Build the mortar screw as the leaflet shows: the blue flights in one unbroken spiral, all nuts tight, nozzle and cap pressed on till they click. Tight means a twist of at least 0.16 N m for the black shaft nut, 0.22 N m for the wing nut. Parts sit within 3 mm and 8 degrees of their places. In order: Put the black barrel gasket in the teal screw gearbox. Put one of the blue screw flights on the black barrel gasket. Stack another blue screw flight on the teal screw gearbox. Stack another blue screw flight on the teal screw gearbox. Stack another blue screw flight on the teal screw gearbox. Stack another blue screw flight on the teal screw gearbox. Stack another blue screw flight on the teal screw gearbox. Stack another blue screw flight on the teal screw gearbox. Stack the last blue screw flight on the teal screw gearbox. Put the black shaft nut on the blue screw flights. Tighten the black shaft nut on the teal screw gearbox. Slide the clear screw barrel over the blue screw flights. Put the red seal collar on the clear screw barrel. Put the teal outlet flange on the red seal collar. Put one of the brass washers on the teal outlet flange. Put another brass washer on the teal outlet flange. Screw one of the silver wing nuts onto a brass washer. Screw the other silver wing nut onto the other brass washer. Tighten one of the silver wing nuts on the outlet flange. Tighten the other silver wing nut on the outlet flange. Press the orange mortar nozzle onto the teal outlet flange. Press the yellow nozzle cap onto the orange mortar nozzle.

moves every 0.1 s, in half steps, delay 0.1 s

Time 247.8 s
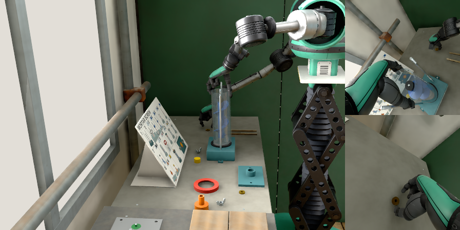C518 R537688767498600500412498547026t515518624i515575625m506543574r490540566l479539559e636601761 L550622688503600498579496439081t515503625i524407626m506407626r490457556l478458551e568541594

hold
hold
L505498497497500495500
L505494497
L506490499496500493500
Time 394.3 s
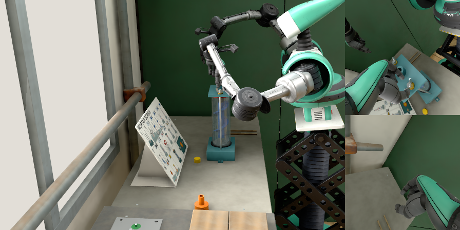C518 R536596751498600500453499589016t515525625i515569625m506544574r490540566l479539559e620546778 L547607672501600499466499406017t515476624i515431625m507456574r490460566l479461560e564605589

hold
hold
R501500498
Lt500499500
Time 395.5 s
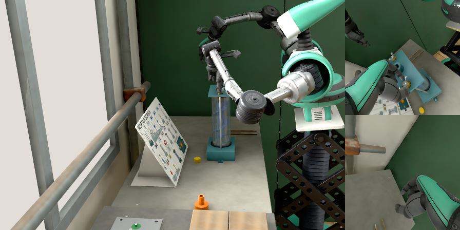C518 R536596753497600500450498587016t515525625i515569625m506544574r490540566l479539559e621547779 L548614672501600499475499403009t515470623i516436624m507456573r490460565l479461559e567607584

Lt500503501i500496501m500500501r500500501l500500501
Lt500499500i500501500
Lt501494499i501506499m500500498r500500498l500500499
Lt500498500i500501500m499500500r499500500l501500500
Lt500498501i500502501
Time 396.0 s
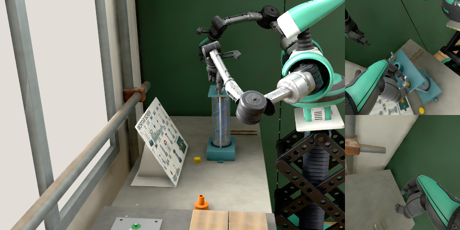C518 R536595753497600500450498587016t515525625i515569625m506544574r490540566l479539559e621547779 L548614672501600499476499403005t516468624i516438624m506456573r490460565l478461559e567607584

Lt499503501i499500501m500500501r500500501
Li500503500
Lt500491498i501508498m500500499r500500499l500500499
Lt501482495i502514495m500500497r500500497l500500497
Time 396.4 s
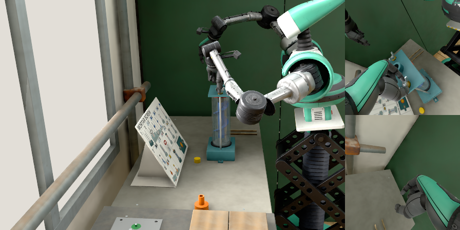C518 R536596753497600500450498587016t515525625i515569625m506544574r490540566l479539559e621547779 L548614672501600499476499403007t515470625i515439625m506456574r490460566l479461560e567607584

Lt502480494i503515495
Lt501484495i502513495m500500497r500500497l501500497
Lt501488496i502510496m500500497r500500497l501499497
Lt500490497i500508497m500500497
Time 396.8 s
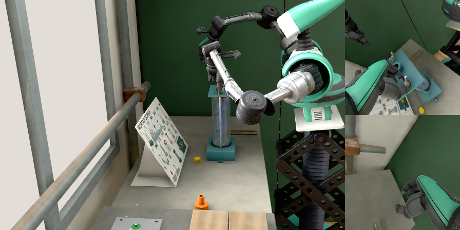C518 R536596753497600500450498587016t515525625i515569625m506544574r490540566l479539559e621547779 L548614672501600499476499403002t515466624i516441625m506456571r490460563l479461557e567607584

Lt500492497i501506498m500500497r500500497l500500498
Lt500492498m500500497r500500497l500500498
L502498501t500493498i501505499m500500497l500500498
Lt500492498i501506498m500500497r500499498l500499498
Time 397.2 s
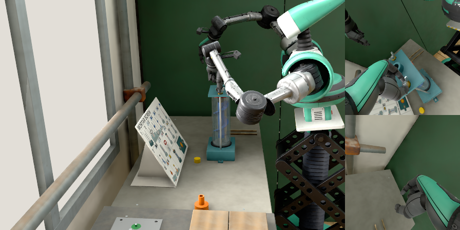C518 R536596753497600500450498587016t515525625i515569625m506544574r490540566l479539559e621547779 L548614672501600499476499403003t515466624i516441625m506456567r490460559l479460554e567607584

Lm500500497r500499498
Lt500493498i500505498m500499498l500499499
Lr500499499l500499499
L500498500500504500500i501505499r499498500
L500498500500512500500t501491497i501506498r499498500
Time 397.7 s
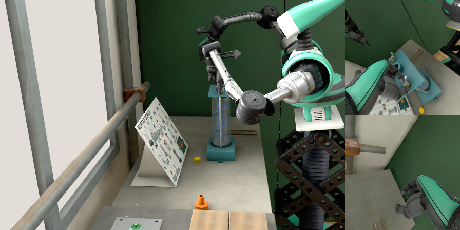C518 R536596753497600500450498587016t515525625i515569625m506544574r490540566l479539559e621547779 L548614672501600499476499403004t515467624i516441624m506455564r490459557l478459552e567607584

L500498502500522500500i501507498r500499499
L500498502500534500500t500492498i501507498
L502498501500542500500m500500499
L502498501500546500500t499491498i501508498
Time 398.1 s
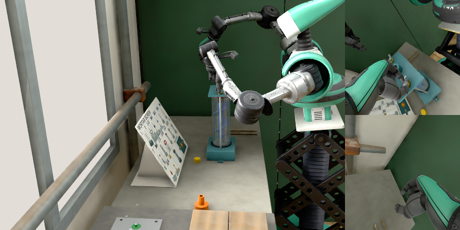C518 R536596753497600500450498587016t515525625i515569625m506544574r490540566l479539559e621547779 L548614672501600499462499408004t516467624i516440625m506455563r490457556l478458551e565607587

L502498500500548500500t499492498i501506498
L502498500500548500500t499493498
L500500500500548500500t499494498i501504499m500500501r499500500e484482528
L500500502500546500500t497495498m500501502r500500501l501500501e484466520
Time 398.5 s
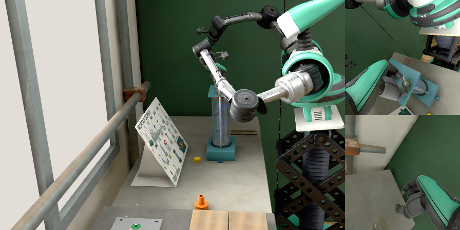C518 R536595753497600500450498587016t515525625i515569625m506544574r490540566l479539559e621547779 L548613672501600499430500428004t517467625i516440625m506455563r490458556l478458551e561607596

L502498500500546500500m500501503r500500502l501501502e485458516
L502500500500548500500t496494498e486460518
L502500500498548500500t496493498i501507498e488458519
L501500498498548500500t495492498i501508498m500499500e489460523
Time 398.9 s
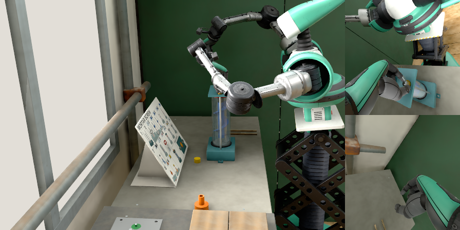C518 R536596753497600500450499587016t515525625i515569625m506544574r490540566l479539559e621547779 L548613672501600499413501451004t521467624i515439625m506456565r490458558l479459553e559601598

L503498497500544500500t494491498m500499499r500500499l500499499e490462521
L503500495500534500500m500499498r500500498e495470513
L503500495500524500500t493492498l500499498
L503500495500518500500t492494498i501507498l500500499e496486511
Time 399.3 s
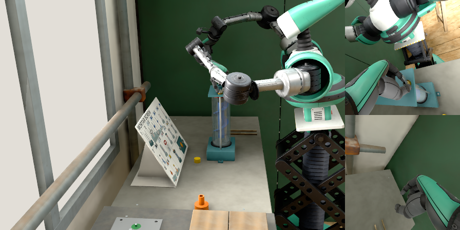C518 R536596753498600500450499587016t515525625i515569625m506544574r490540566l479539559e621547779 L548613672501600499403501478004t524466624i515439625m507455564r490458558l479459552e557593602

L503500495500518500500t492496499i501506499m500500501
L501500496500518500500t492497499i501505499m500501502r500500502l500501502e497484507
L501500496500518500500i501504499m500501503r500501503l501501503
L501500494498518500500t491498499i501504499m500501504r500501503e499478506
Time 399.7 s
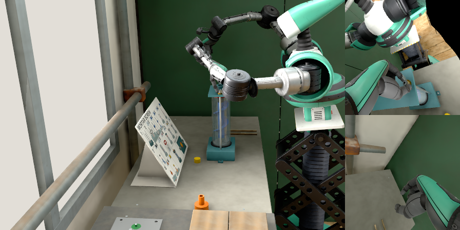C518 R536596753497600500450499587016t515525625i515569625m506544574r490540566l479539559e621547779 L548613672501600500401501490004t525466624i515438626m507456565r490458558l478459552e556590604

L501500494498518500500i501504499m500500504r500501503l501501503e502472501
R501500498 L501500498500494500500e500508498
Lm500500502r500500502
L499500496502494500500m500500502l500500501
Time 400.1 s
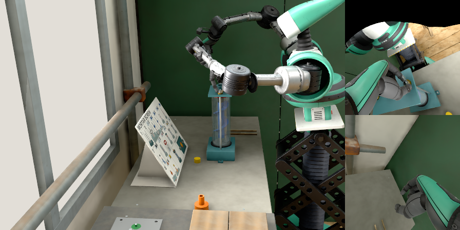C518 R536596753497600500450499587016t515525625i515569625m506544574r490540566l479539559e621547779 L548613672501600499400501494004t525466624i515438626m507456569r490459561l479460555e556588605

L500498498
hold
L501500498500496500500t492499500i500503499r500501501l500500501
L501500498500486500500t492503500i500499499m500500502r500500502l500500502e505486487
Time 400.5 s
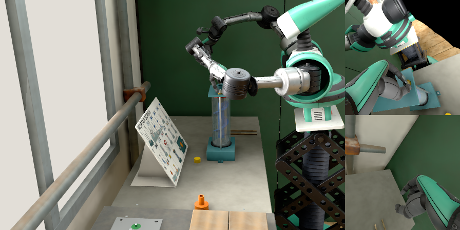C518 R536596753497600500450499587016t515525625i515569625m506544574r490540566l479539559e621547779 L548613672502600500400502491004t524466624i515438626m507456570r490459562l479460556e556590604

L500500498500474500500t492507500i500495500e510480473
L500498500500466502500t493508500i500494500m499500503r500500502l500500502
L502498500500460500500t493508500i500494500
L500496502500458500500t494506500r500500502
